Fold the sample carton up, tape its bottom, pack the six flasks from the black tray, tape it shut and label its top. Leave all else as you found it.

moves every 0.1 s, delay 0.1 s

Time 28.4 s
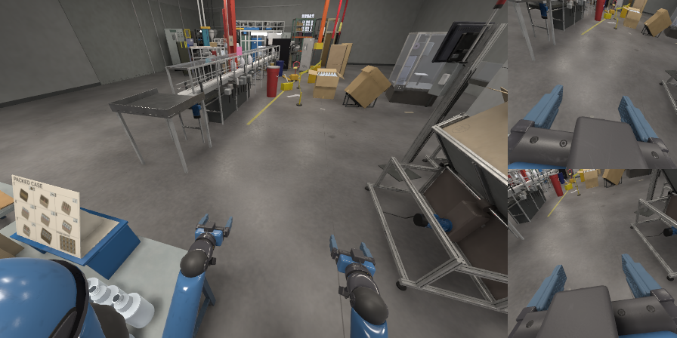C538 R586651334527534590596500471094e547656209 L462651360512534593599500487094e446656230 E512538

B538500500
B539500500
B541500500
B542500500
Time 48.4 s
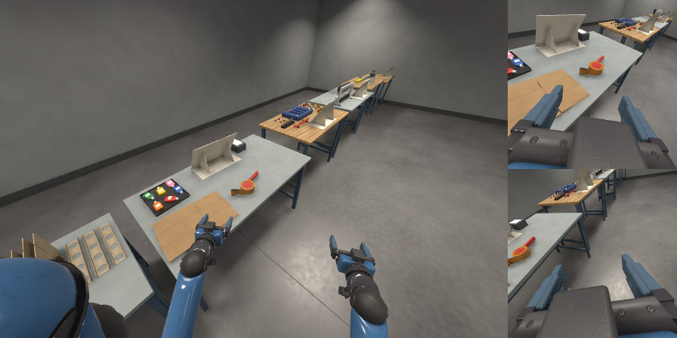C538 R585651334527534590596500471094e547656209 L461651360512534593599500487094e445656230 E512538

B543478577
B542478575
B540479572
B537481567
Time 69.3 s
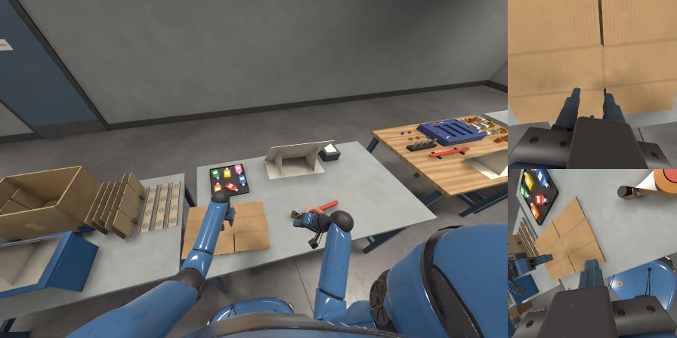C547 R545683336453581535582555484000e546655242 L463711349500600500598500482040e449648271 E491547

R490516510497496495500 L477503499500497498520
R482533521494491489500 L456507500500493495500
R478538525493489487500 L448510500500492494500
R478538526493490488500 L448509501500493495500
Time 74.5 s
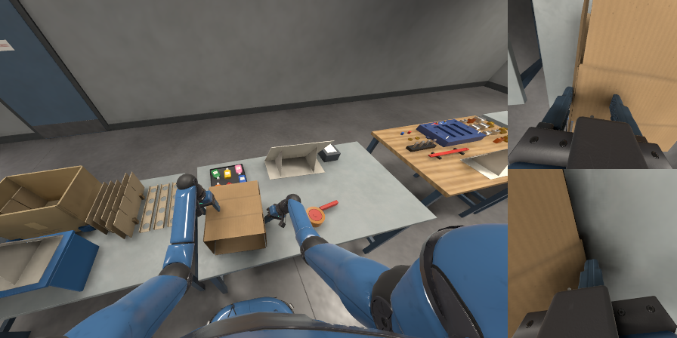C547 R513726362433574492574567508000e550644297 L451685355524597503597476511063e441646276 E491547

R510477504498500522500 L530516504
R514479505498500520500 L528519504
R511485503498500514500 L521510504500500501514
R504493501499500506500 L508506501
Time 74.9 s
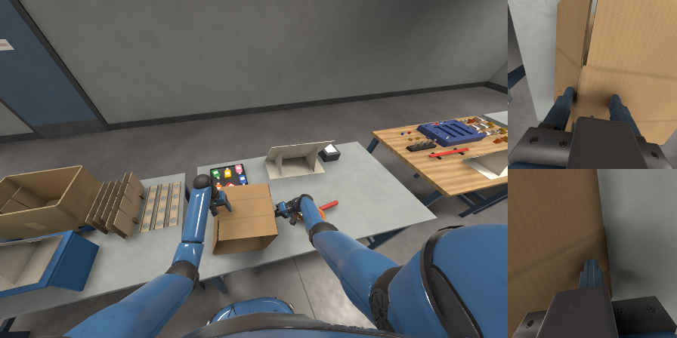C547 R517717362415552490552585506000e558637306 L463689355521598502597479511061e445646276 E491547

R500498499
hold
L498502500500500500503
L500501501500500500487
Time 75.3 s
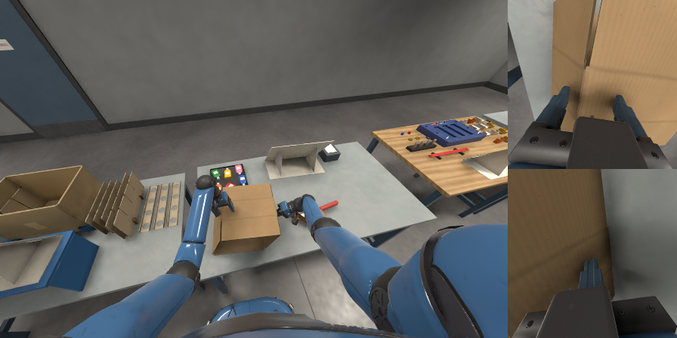C547 R518717362415551490551586506000e559636307 L463690356521598502597479511074e446646276 E491547

hold
L500500500
hold
hold
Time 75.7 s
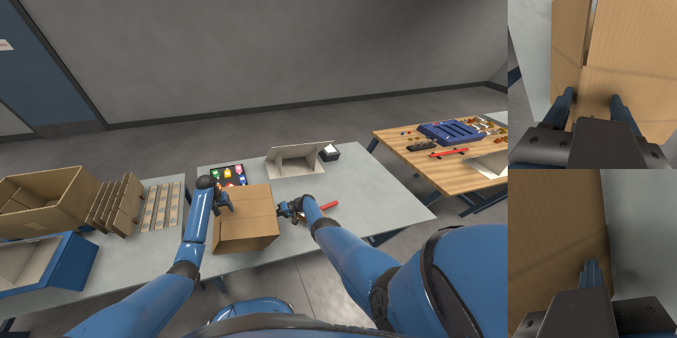C547 R518717362415551490551586506000e558636307 L463690356521598503597478511061e445646276 E491547

R516489502
R532478504500500499500 L500502500
R535475504501500495500 L508505500
R531475504501500492500 L515507502
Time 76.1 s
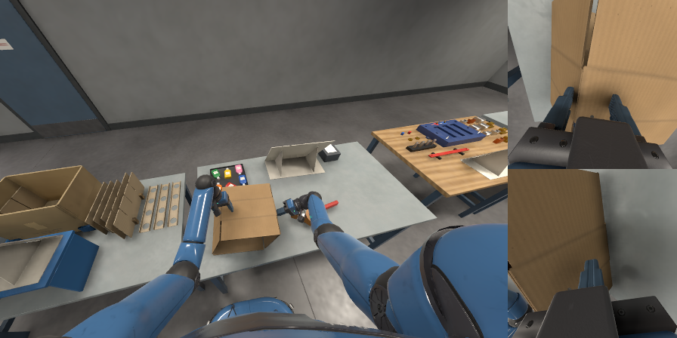C547 R529710363417554491554584506000e561641300 L465690356522598503597478511061e446646276 E491547

R527473503501500487500 L518509502
R524471503502500481500 L520510502
R521470502502500477500 L520511502
R520470502502500476500 L520513502
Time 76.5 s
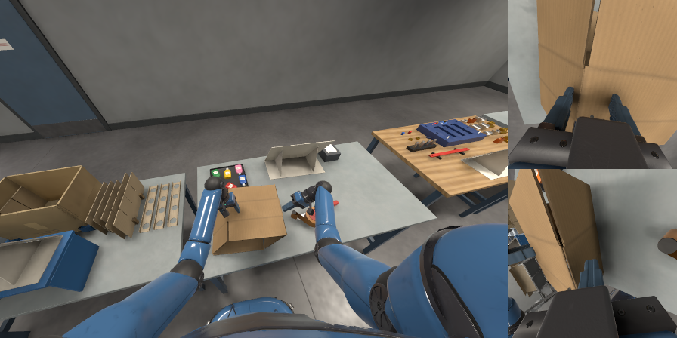C547 R540697364434575493574567508000e560646291 L473695357521598502597479511060e449645277 E491547

R515479502502500483500 L514510502
R507491501501499493500 L506504501
hold
hold
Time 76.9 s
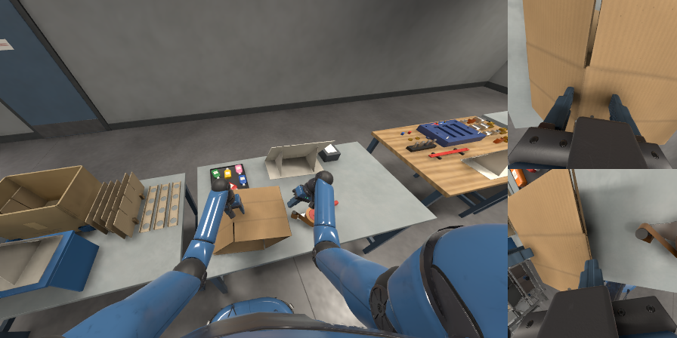C547 R544692365446584494583554510000e558646290 L477697357521598502597479512060e451644277 E491547

hold
hold
R500499500500500500540 L498496500500495488496
R500500500500500500540 L497493501499489476500
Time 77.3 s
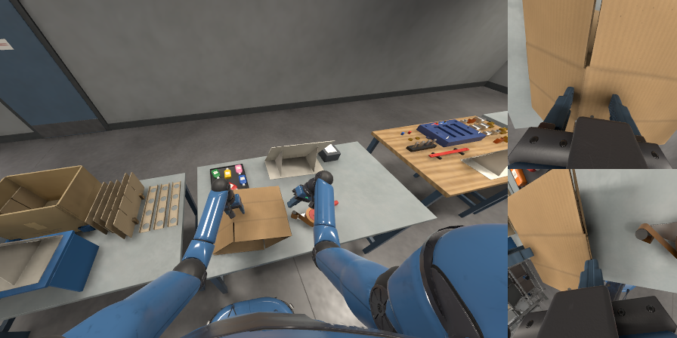C547 R544692365446584494583554510000e558646291 L477697357528596503595472514060e449645276 E491547

R500500500500500500540 L494492502499486472500
R499500500500500500540 L493492502499486472506
R499499500500500500540 L493493502499485472500
R499500500500500500540 L493494501499484473500
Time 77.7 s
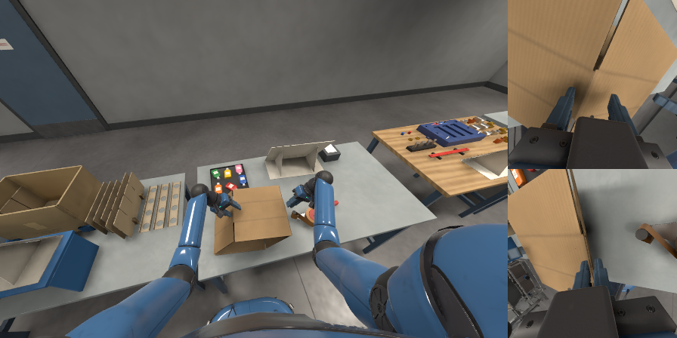C547 R544692365446584494583554510025e559646291 L474693358564576511570437534056e441648272 E491547

R494505499500500500531 L492494500499483474500
R487509498 L490496500499482475500
R484511497 L484503499497481476500
R483511498 L478512499494481478500
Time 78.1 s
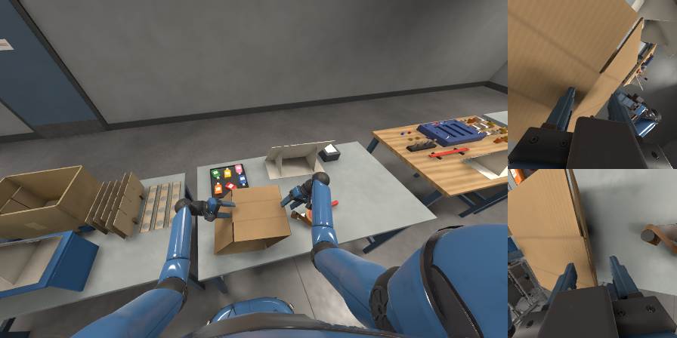C547 R539695365446584493583554510056e556647290 L469692358582548530530419550056e437651264 E491547

R483511498 L474520498490482481500
R485510498 L472526498486485485500
R491506499 L474531499481489488500
R495501500 L477530500478493491500
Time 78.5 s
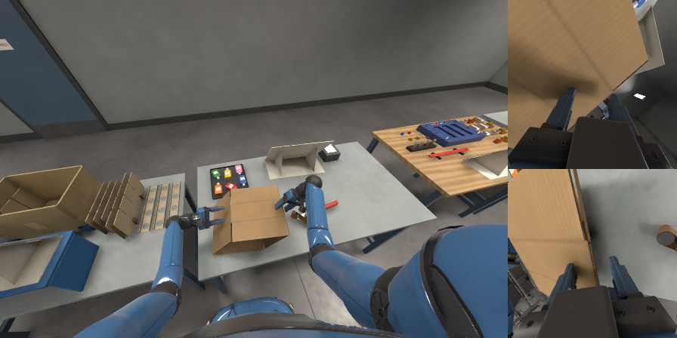C547 R533699364446584494583554510056e554648289 L457703358584535541496428569056e432649265 E491547

R487491499 L480516499485497495500
R477482497 L482500498
R471479496 L482494497499500501500
R469480495 L482493497
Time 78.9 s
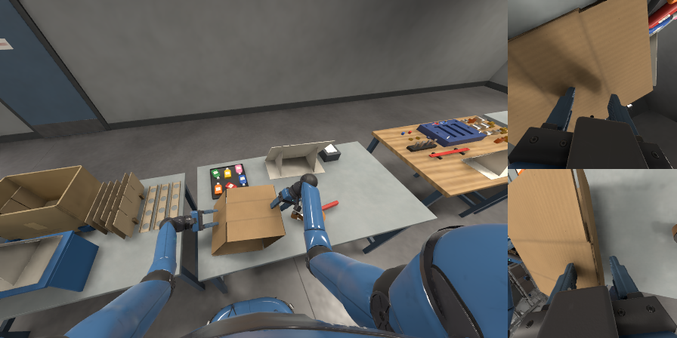C547 R524693363446584494584554510056e552648287 L449706357585537538491439578056e427647269 E491547

R467483496500500500500 L482494498
R466487497 L481497498
R465491497 L481500498
R465495497 L480501499
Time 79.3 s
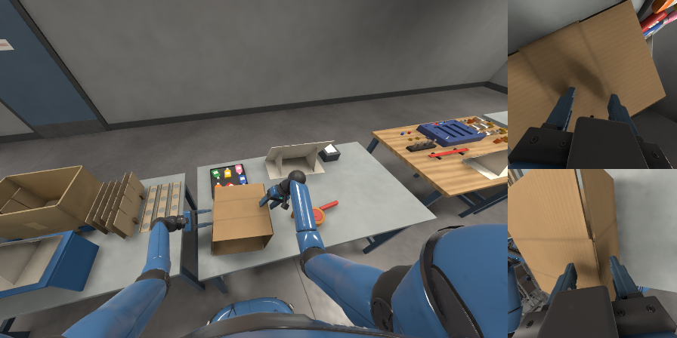C547 R509687361447584494584554510056e547649286 L440705356585537538491439578056e424646271 E491547

R464498496 L478503498
R467499496499501502500 L477505497
R482497499495506512500 L485503498
R499495502491512522500
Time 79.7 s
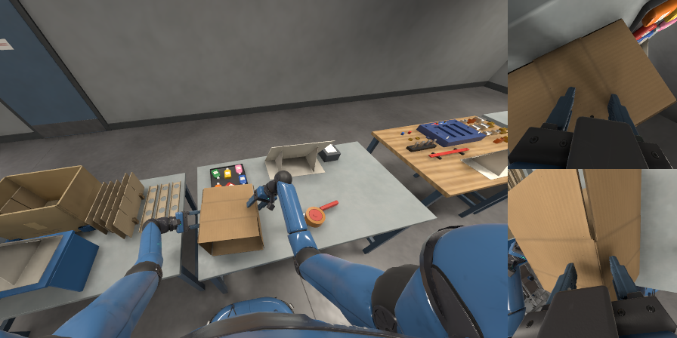C547 R497686360440580493580560505056e545648286 L432706355585537538491438578056e418642275 E491547

R509495503489515526500
R511495503488517525500
R511496504488518524500
R510497504488519522500
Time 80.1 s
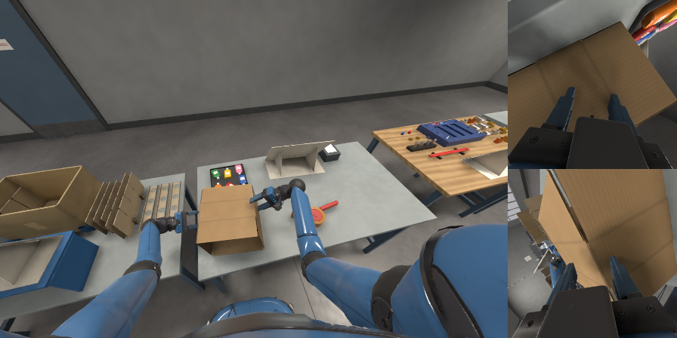C547 R500684362414551500550583475056e549650282 L431706355585537538492439578056e417642275 E491547

R509501503486521520500
R510507502484522518500 L499500500
R514522502482521513500
R517535502480518508500
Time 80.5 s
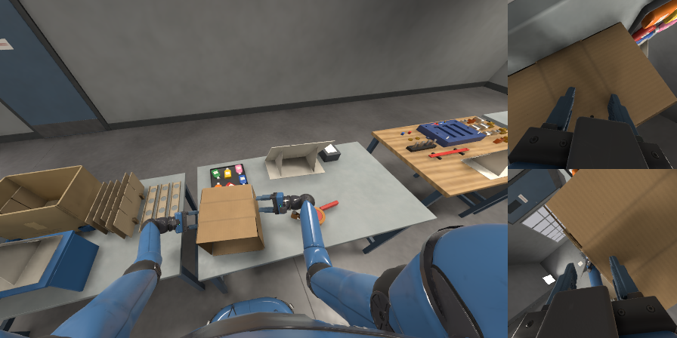C547 R505688363407530520514582444056e552653274 L432706355585537538492439578056e418642276 E491547

R515542501477511501500
R512543501478504496500 L502499500
R509528501486501496500 L513497501
R508510501 L523496503
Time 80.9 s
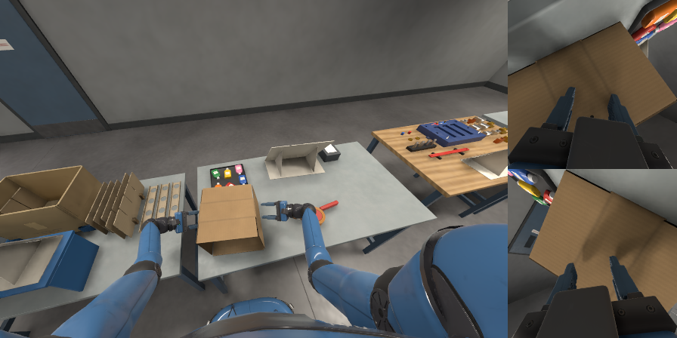C547 R511704363409536520508562422056e554651279 L434706355585537538492439578056e420643274 E491547

R505501500 L518496501
L507497499
R500500499 L501499499
hold
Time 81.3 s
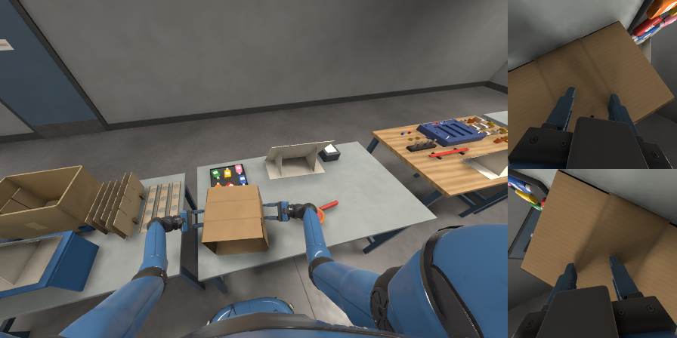C547 R512705364409537520508561422056e554651280 L438705356584537538492439578056e422645272 E491547

R499500500
R500500500500500500494 L500500500500500499494
R503500497500501500500 L505500500500501500500
R508500494500502500500 L512499499500502500500
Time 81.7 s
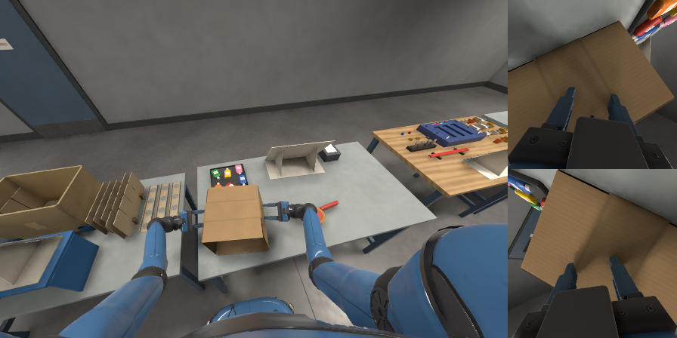C547 R513705363409537520508561421054e554651279 L439705356585537538492439579056e423645272 E491547

R505500494 L513499499500502500504
R498499497 L510501499
R493500499 L508501500
R491500500 L509502500
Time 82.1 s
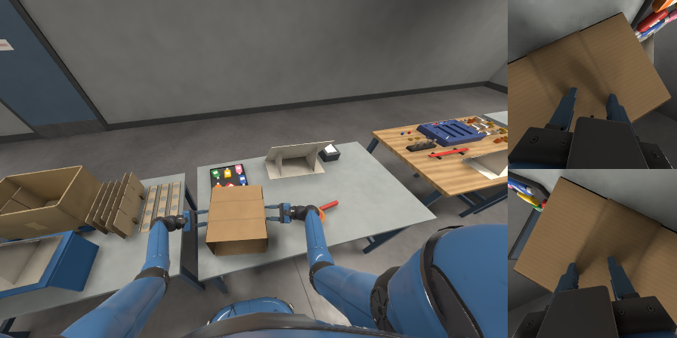C547 R514705362410538521507561421050e554652277 L442704356585537537492438578051e424645272 E491547

R490500499 L510502500
L510501499
R491488497504500501500 L511490498504501500500
R491472496509500502500 L511474497509501500500
